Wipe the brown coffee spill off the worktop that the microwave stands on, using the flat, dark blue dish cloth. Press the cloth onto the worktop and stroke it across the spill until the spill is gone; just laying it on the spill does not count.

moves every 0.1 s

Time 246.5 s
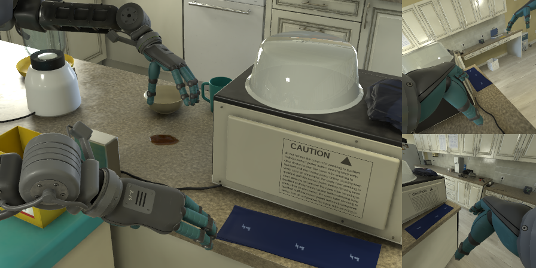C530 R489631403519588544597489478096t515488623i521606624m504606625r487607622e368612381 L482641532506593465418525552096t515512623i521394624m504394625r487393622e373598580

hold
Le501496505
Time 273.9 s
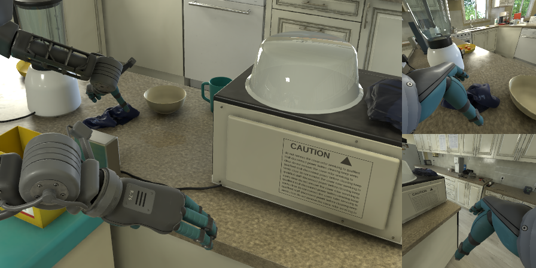C530 R489630403519588544597489478096t515488623i521606624m504606625r487607622e368612381 L434677605525588539573509432096t515512623i521394624m504393625r487393621e360600561

L495468493506500496500e492474526
L495473492506500496500e492479517
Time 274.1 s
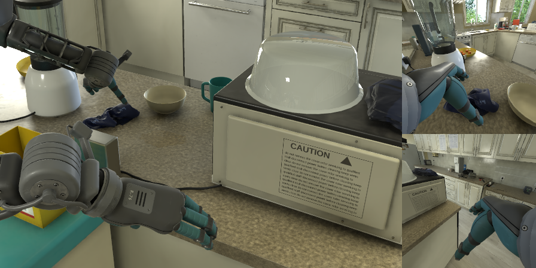C530 R489630403519588544597489478096t515488623i521606624m504606625r487607622e368612381 L433670603528586543573510433096t515512623i521394624m504393625r487393621e358594567

L495477493506500496500e492486505
L497486495504500497500e494493499
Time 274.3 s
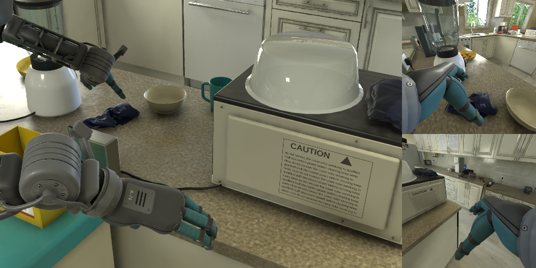C530 R489630402519588544597489478096t515488623i521606624m504606625r487607622e368612381 L432665602530583547574511433096t515512623i521394624m504393625r487393621e356591568

L499494498
hold
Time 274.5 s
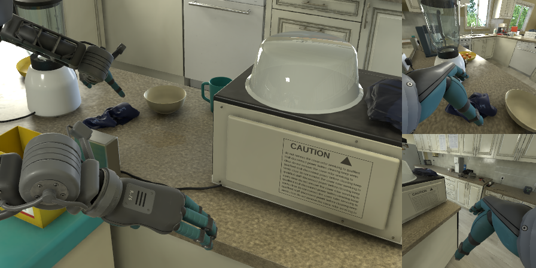C530 R489631403519588544597489478096t515488623i521606624m504606625r487607622e368612381 L432665602531583547574511433096t515512623i521394624m504393625r487393621e356590568

hold
hold
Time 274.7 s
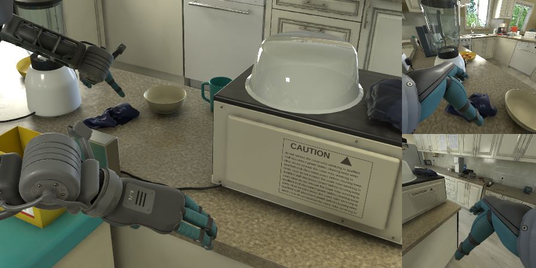C530 R489630403519588544597489478096t515488623i521606624m504606625r487607622e368612381 L432665602531583547574511433096t515512623i521394624m504393625r487393621e356590568

hold
hold
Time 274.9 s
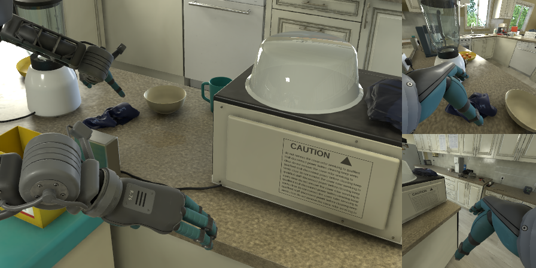C530 R489630403519588544597489478096t515488623i521606624m504606625r487607622e368612381 L432665602531583547574511433096t515512623i521394624m504393625r487393621e356590568

hold
hold
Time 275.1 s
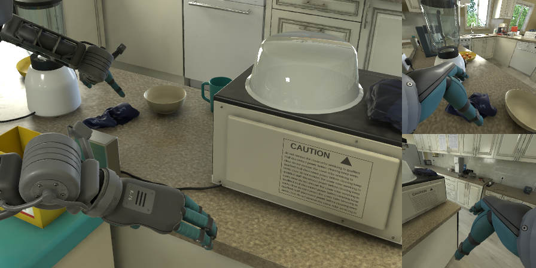C530 R489630403519588544597489478096t515488623i521606624m504606625r487607622e368612381 L432665602531583547574511433096t515512623i521394624m504393625r487393621e356590568

hold
hold
